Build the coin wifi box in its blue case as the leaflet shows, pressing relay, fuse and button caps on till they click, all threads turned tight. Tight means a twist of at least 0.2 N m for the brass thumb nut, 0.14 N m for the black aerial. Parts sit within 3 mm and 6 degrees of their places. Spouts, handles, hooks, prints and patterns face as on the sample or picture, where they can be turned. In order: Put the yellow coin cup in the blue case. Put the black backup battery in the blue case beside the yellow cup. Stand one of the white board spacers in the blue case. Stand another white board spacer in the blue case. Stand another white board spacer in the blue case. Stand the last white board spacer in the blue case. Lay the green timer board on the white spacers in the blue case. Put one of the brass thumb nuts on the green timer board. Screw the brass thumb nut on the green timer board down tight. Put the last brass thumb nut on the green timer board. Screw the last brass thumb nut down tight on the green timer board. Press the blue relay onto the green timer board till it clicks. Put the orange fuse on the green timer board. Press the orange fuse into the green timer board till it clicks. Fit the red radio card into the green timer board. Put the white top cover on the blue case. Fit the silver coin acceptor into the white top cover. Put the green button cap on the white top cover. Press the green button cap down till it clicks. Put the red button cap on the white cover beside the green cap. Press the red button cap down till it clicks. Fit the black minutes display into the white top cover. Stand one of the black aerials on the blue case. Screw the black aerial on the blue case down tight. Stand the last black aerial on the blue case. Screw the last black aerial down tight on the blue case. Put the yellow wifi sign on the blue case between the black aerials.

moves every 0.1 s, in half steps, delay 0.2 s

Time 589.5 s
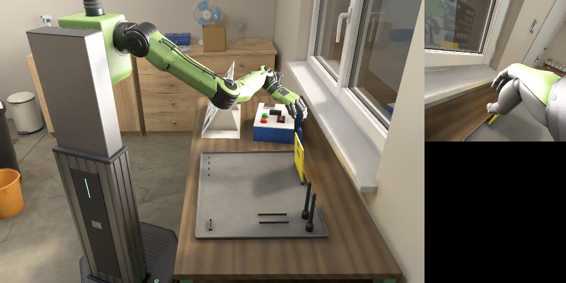C530 R588656569540591489549469418037t515521624i524573625m506572625r490540566e511616536

B500500474
R500500497 B500500456
B500500442
R499500496 B500500434
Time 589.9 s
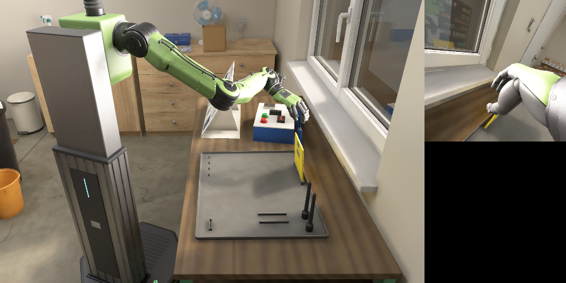C530 R589656561539591487545469416037t515521624i524573625m506572625r490540566e511616533

B500500433
B500500440
B500500452
B500500468
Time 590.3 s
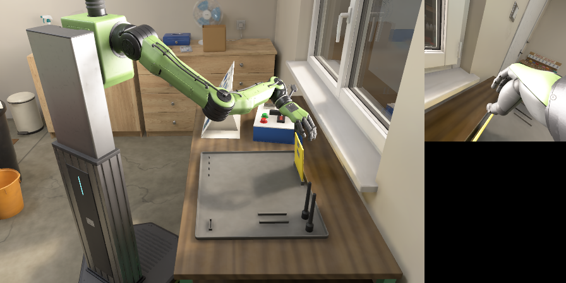C530 R587656523536591480528469409037t515521624i524573625m506572625r490540566e505616512

B500500486
R499498504
hold
hold
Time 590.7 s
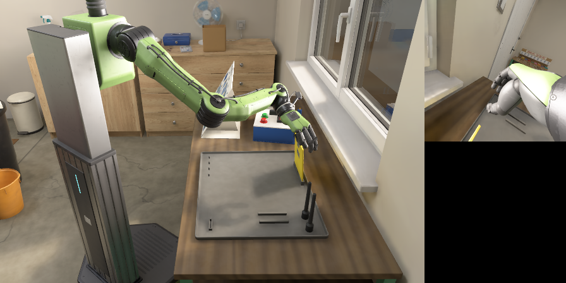C530 R584656508535591478521469407037t515521624i524573625m506572625r490540566e501616501

hold
hold
R495498486498506496500
R489498472496512489500
